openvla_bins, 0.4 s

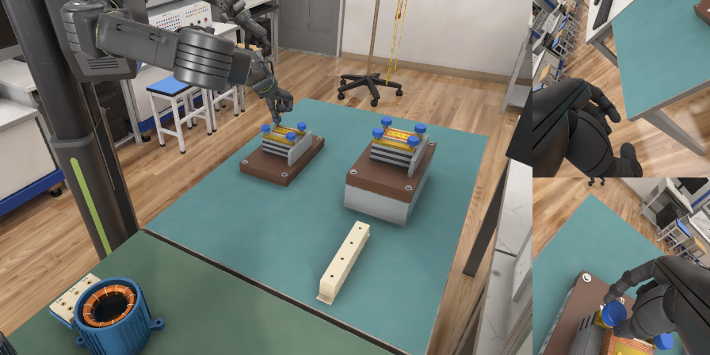R 31 -173 1106, 4 81 59, 70 -44 57, 1, tips 1 29 104, 26 49 105, 6 37 59, -8 34 54, -18 34 49. L -32 -442 1364, 4 81 58, -96 -13 25, 16, tips 14 -20 90, 14 -59 92, 5 -36 62, -8 -34 55, -18 -33 50. Base. Camera 617, -3 -81 -58

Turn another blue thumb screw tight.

128 128 128 128 128 128 0 133 128 127 128 128 128 128 128 128 128 128 128 128 128 128 128 128 128 128 128 128 49 128 128 128 128 128 128 128 128 128 128 128 128 128 128 128 128 128 128
